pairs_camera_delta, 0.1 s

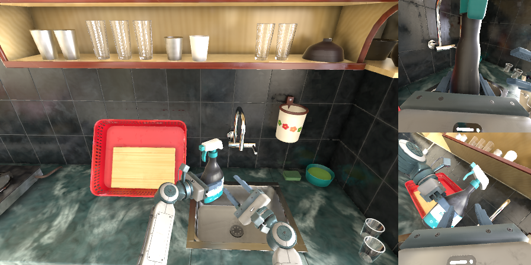R 113 182 705, -59 -57 57, 62 -77 -14, 50. L 56 180 797, 78 -13 61, 61 37 -70, 56. Head 2 29. Camera 960, 0 -87 -49

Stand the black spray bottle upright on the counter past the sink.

R: position x=-2 y=-9 z=-3 rotation rx=-9.1 ry=-2.8 rz=+3.0 grip=-6 | L: position x=-1 y=+1 z=+0 rotation rx=+0.9 ry=-0.4 rz=-0.2 grip=-7
